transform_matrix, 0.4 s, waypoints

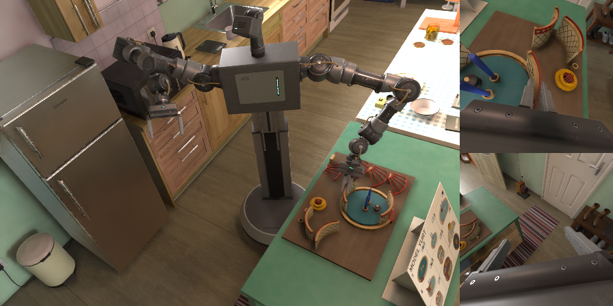R 445 -385 537, 76 14 -64, 35 -91 21, 110. L 417 345 107, 63 -30 -71, -43 -90 0, 11. Base. Camera 1461 110 1437, -69 -17 -70, -9 98 -15
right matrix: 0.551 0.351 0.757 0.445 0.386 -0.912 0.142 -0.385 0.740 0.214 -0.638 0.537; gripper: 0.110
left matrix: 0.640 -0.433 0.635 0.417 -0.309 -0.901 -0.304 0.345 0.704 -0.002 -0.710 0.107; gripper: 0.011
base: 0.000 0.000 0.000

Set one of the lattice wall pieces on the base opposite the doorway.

right matrix: 0.551 0.351 0.757 0.445 0.386 -0.911 0.142 -0.385 0.740 0.214 -0.638 0.537
left matrix: 0.639 -0.434 0.635 0.417 -0.309 -0.901 -0.304 0.346 0.704 -0.002 -0.710 0.097; gripper: 0.000
